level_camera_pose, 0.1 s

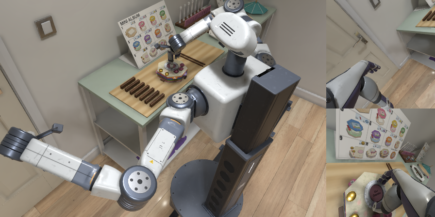R 59 847 1185, 0 100 0, -6 0 100, 60, tips 15 9 124, 23 84 125, 6 84 125, -10 40 66, -21 39 60. L -410 703 448, 0 100 0, 58 0 -81, 96, tips 15 12 123, 21 -106 124, 4 -106 125, -13 -107 122, -28 -104 102. Base. Camera 925, 1 72 69, 100 -1 0
R515712546500600500494500600060t500500500i500500500m500500500r500500500l500500500 L397676362500600500558500419096t500500500i500500500m500500500r500500500l500500500 B500500500

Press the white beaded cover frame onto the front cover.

R515716546500600500496500600060 L398676362
